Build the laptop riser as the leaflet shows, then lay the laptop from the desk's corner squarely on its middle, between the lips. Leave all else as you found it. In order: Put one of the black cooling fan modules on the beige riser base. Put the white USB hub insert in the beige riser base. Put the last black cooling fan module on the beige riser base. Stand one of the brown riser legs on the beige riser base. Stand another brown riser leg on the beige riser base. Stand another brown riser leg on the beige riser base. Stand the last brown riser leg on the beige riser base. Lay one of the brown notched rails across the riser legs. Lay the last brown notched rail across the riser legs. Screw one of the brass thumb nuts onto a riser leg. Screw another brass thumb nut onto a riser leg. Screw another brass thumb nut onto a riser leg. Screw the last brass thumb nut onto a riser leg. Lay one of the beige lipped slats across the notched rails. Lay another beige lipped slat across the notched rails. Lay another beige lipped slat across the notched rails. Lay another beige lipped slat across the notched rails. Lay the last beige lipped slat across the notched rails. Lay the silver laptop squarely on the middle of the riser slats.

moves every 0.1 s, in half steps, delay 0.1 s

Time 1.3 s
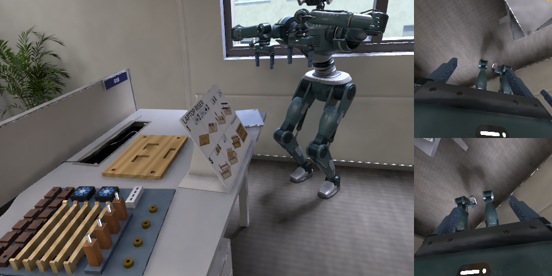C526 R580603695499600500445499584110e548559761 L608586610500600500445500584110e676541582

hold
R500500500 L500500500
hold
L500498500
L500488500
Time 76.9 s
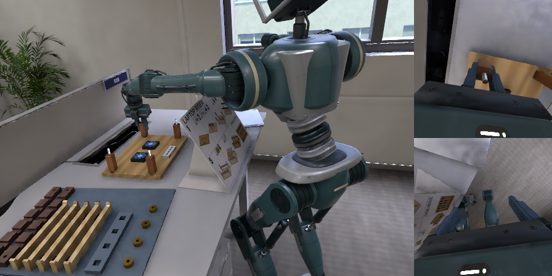C526 R565603572500600501588499548110e634559598 L414640575505598519597500475025e448567502

hold
L501502497500500500512
hold
hold
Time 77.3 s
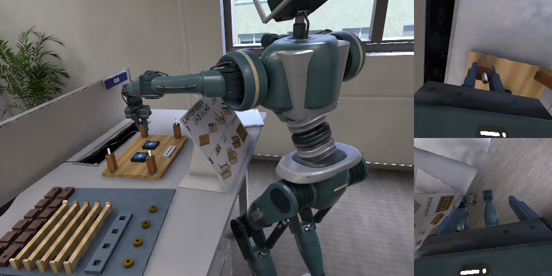C526 R565603572500600501588499548110e634559598 L414640575505598519597500476027e448567502

hold
L500496500e501492506
L498476501e498482501
L499454498500500500504e493470492
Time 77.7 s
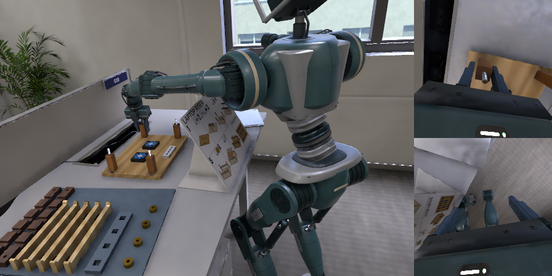C526 R565602572500600501588499548110e634559598 L414639574505598519597500476037e448565502

L494432485500494500500
L486418467502488499500
L472440429503476501500
L457468398505464502500
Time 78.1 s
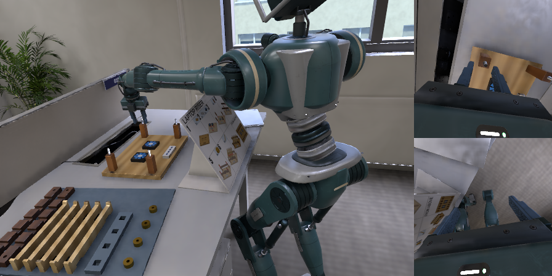C526 R565603572500600501588499548110e634559598 L412625569503598520598500482041e443556490

L450482381507458501500
L450484381507456501500
L452486380505456502500e501496387
L452488380505456502500e508504395
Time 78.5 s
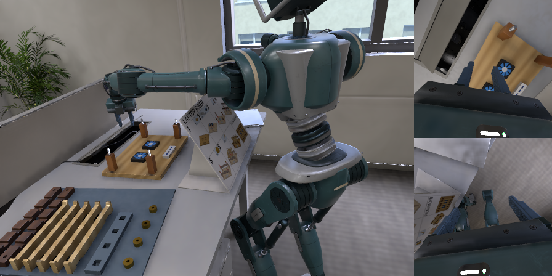C526 R565603572500600501588499548110e634559598 L401621543495597525599502515041e441555463

L451488379506458499500e517510399
L449488380506458499500
L451490379505456502500
L451494379505456502500
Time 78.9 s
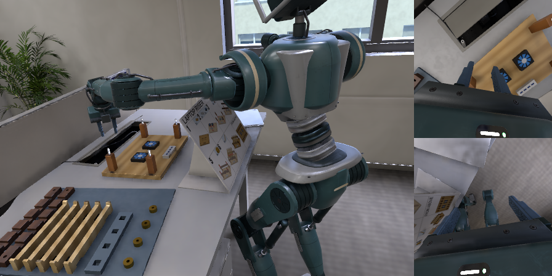C526 R565603572500600501588499548110e634559598 L391618520487596527591500542041e443557446

L451506379505458504500
L449520380503458505500
L451534383503458505500
L452544385503460505500
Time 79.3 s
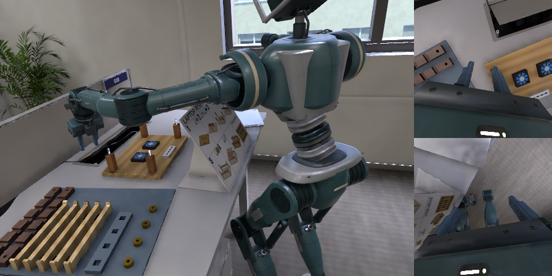C526 R565603572500600501588499548110e634559598 L380619494476594524572500569041e449562431

L455550386503460505500
L455550386503460505500e516516480
L455550386501460506500
L454548388501460506500
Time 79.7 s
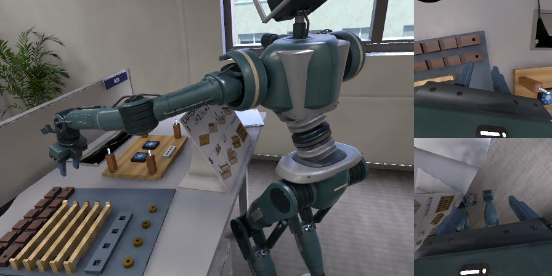C526 R565603572500600501588499548110e634559598 L369631465465592517544500590041e454566424

L461544396503464505500
L465538412503468505500
L475528434500476504500
L481518458499486503500
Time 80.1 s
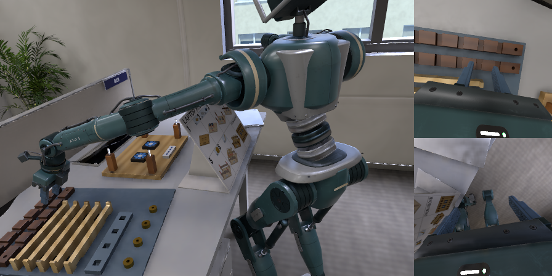C526 R565603572500600501588499548110e634559598 L360640444458591508519500598041e452565426

L490508478501492502500
hold
hold
hold
